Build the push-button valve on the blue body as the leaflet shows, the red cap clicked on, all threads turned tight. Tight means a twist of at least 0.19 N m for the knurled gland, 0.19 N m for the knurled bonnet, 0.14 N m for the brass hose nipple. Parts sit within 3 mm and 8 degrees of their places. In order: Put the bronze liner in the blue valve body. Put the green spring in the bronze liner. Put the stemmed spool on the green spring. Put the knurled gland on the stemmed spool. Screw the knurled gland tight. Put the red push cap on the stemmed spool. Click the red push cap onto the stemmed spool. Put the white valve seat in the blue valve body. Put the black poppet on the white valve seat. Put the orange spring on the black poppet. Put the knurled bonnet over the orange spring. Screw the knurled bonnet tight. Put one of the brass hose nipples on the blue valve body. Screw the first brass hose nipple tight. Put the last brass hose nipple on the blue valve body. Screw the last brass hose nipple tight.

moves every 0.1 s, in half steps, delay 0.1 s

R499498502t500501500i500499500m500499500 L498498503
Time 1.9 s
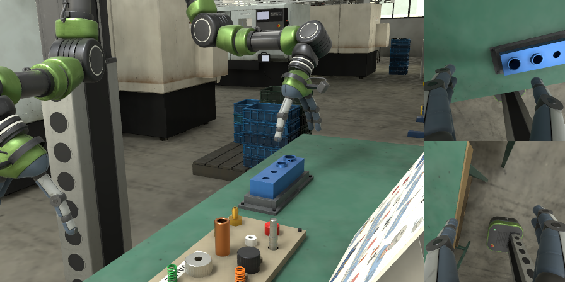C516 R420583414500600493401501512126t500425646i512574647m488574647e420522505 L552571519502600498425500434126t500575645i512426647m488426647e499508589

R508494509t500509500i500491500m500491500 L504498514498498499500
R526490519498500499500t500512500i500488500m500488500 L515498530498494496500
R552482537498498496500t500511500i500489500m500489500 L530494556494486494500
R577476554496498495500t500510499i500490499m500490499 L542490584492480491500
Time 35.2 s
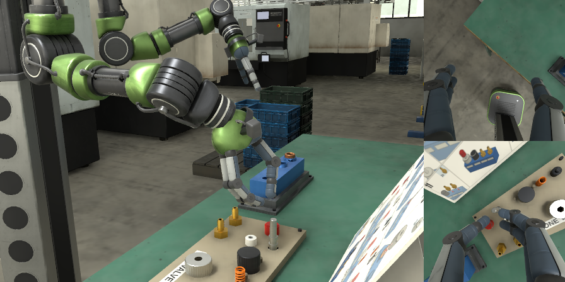C516 R518575422537591481417523450015t500483646i512515647m488516647e416519477 L529549586537593507509504401126t500575645i512426647m488426647e426519582

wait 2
R503502501504500505500
R508506499506500513500
R515508495512500521500
R521512493516500528500
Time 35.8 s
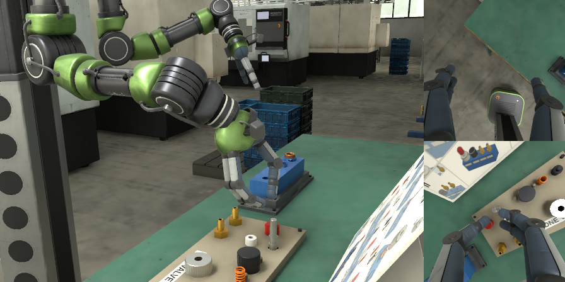C516 R520576422531594484415519450015t500483646i512515647m488516647e419519474 L529549586537593507509504401126t500575645i512426647m488426647e426519582

R525514492518500534500
R525518492519500536500
R518518492519500536500
R511522494517500532500
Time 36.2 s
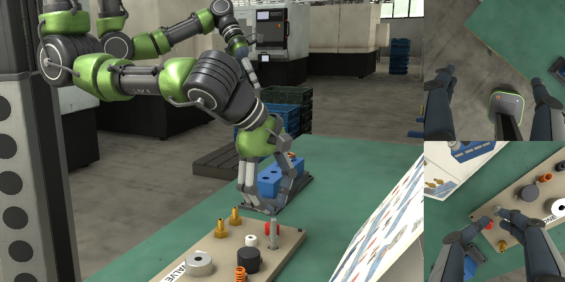C516 R524580421510599495413507452015t500483646i512515647m488516647e432519465 L529549586537593507509504401126t500575645i512426647m488426647e426519582

R504526499512500521500
R500532500506500513500
R496532501
R498526501
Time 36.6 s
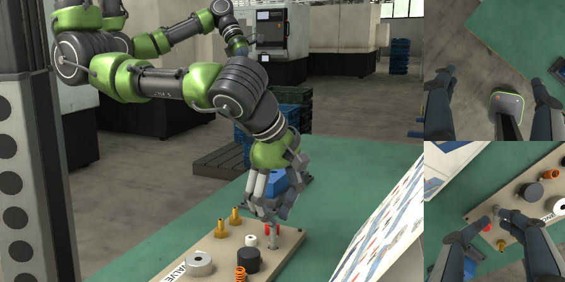C516 R524585421500600500412500452015t500483646i512515647m488516647e438517461 L529549586537593507509504401126t500575645i512426647m488426647e425519582

R498520501
R498514501
R498510501
R498506501
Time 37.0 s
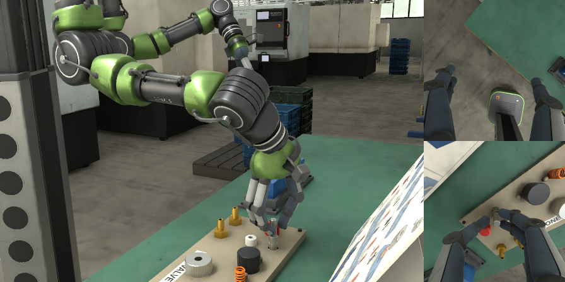C516 R524588421500600500412500452015t500483646i512515647m488516647e438517461 L529549586537593507509504401126t500575645i512426647m488426647e425519582

hold
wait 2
Rt500506500i500495500m500495500
hold
Rt500506500i500494500m500495500
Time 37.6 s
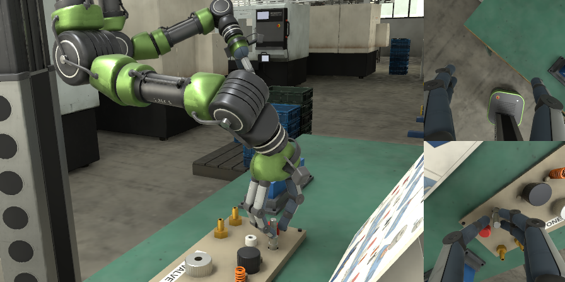C516 R524589421500600500412500452011t500486646i512514647m488514647e439517460 L529549586537593507509504401126t500575645i512426647m488426647e425519582

Rt500506500i500494500m500494500
Rt500506500i500494500m500495500
Rt500501500i500494500m500497500
R498500501t500504497i500497498m500497498
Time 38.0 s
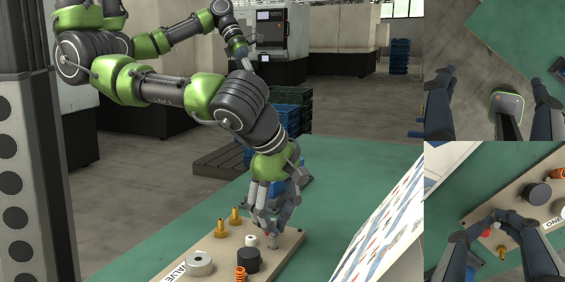C516 R524589421500600500412500452001t500491647i512509648m488509647e439517460 L529549586537593507509504401126t500575645i512426647m488426647e425519582

Rt500505497i500497498m500497498
R498494501
R498480501t500504499m500498499
R499464503
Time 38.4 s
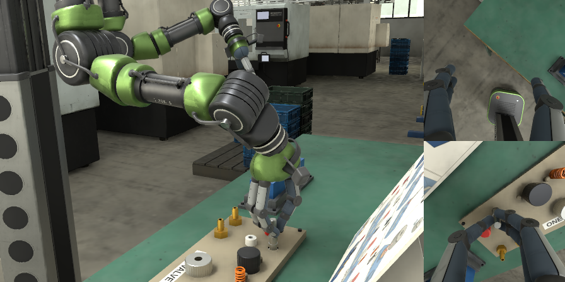C516 R524589421500600500412500452000t500491646i512508647m488509647e438517461 L529549586537593507509504401126t500575645i512426647m488426647e425519582

R500452506
R503438522
R509426545500498500500t500504498
R516422573i500497498
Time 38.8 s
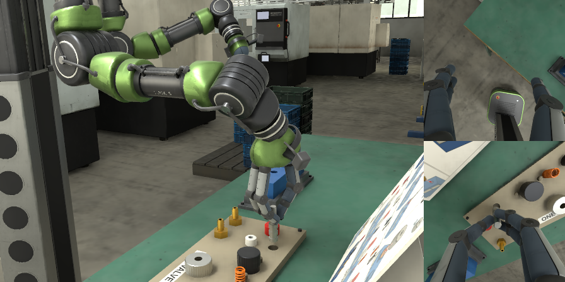C516 R525580423500600500412500452000t500491646i512509647m488509647e437518462 L529549586537593507509504401126t500575645i512426647m488426647e425519582

R520430595m500497499
R524444608t500504498
R527454616
R528464619500498500500
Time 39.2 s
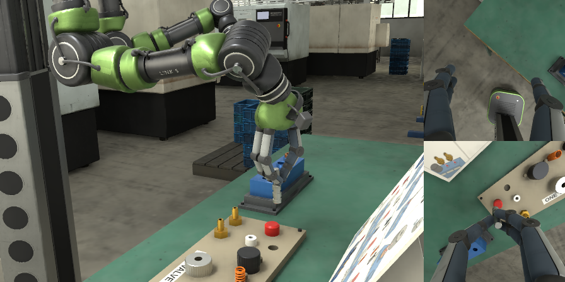C516 R529568439500600500413500451000t500492645i512509647m488509647e434518466 L529549586537593507509504401126t500575645i512426647m488426647e425519582

R526470620
R527476622
R527480622
R530484623502498499500
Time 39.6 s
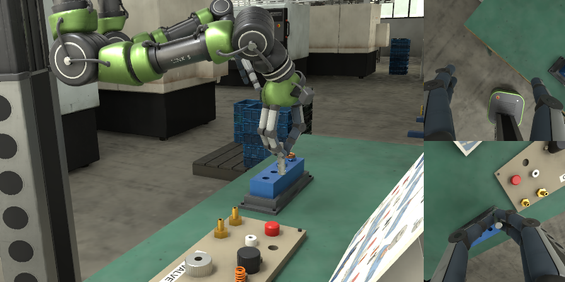C516 R534564460500600499413499450000t500492645i512509647m488509647e435518469 L529549586537593507509504401126t500575645i512426647m488426647e425519582

R530488623
R530494623
R527498622
R528500619501498497500
